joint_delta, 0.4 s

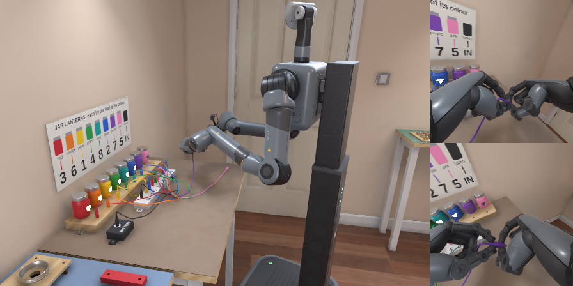R joints 12 15 -51 108 0 -63 99, 495 90 109, 4 71 -71, 91 -31 -26, 0, tips 16 34 107, 25 55 108, 6 45 64, -14 43 57. L joints -14 22 -15 125 40 -46 32, 489 114 131, 12 -74 -67, -99 -5 -11, 0, tips 24 -40 122, 25 -60 122, 6 -35 75, -12 -33 68. Torso joints 727. Base. Camera -283 1255 617, 48 -82 -31, -86 -50 1

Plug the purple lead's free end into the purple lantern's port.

R500500500500499500500501t500499500i500502500m500500500r500499500 L500499499499499501500500t501493498i500506498m500500500r500500500 B500500500
